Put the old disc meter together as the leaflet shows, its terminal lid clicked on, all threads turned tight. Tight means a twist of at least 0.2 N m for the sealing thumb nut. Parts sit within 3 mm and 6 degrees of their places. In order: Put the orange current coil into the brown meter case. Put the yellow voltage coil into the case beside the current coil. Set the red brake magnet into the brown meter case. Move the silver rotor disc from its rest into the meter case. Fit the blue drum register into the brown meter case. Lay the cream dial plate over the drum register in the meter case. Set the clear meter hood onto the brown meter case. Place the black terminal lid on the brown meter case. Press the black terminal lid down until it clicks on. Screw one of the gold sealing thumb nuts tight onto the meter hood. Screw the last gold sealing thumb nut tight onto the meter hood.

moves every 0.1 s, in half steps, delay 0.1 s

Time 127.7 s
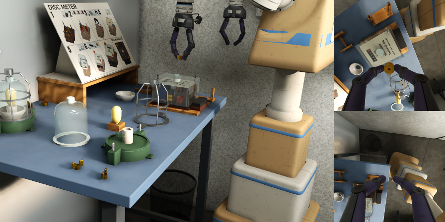C517 R575537632500600500595500469015t500484646i500515647e612448667 L522545577500600499565500424019t500518646i500482646e510456528

L567544559502526500500e540526574
L538552532502516500500e516542547
L515542511
L500522500
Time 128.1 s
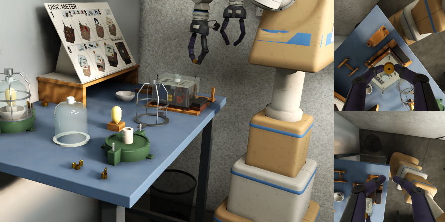C517 R575537632500600500595500469015t500484646i500515647e612448667 L536552590499600499549500413019t500518646i500482646e519460543

L500506496
hold
hold
hold
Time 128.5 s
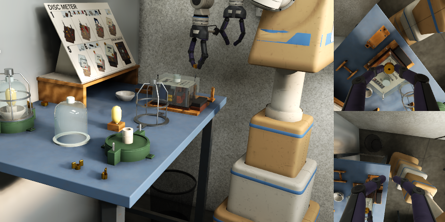C517 R575537632500600500595500469015t500484646i500515647e612448667 L536555590499600500549500413019t500518646i500482646e518463544

hold
L500498494
L498500494
hold
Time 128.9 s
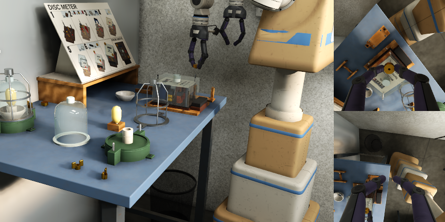C517 R575537632500600500595500469015t500484646i500515647e612448667 L536555590499600500549500413019t500518646i500482646e518463544

L500498496
hold
hold
L502506496
L504518496
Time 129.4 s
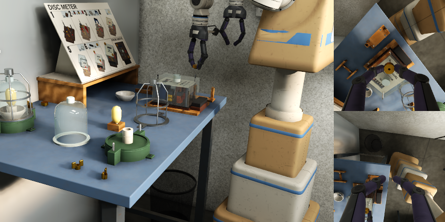C517 R575537632500600500595500469015t500484646i500515647e612448667 L536556590499600500549500413019t500518646i500482646e518463544

L504524496
L502520498
L500512496
L498504498
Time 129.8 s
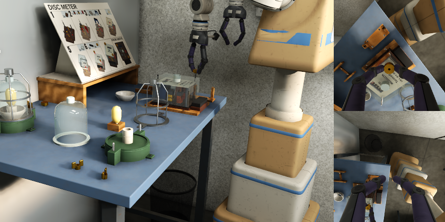C517 R575537632500600500595500469015t500484646i500515647e612448667 L536560589500600500549500413019t500518646i500482646e517466545

L500500496
hold
hold
L504498498
hold
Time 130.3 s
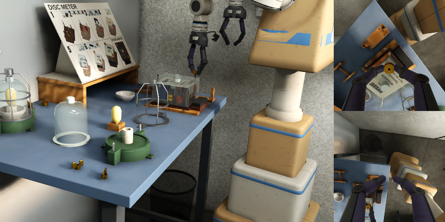C517 R575537632500600500595500469015t500484646i500515647e612448667 L536561589499600500549500413019t500518646i500482646e517467545

L502500498
L500500498
L498500498500500498500
L500500498
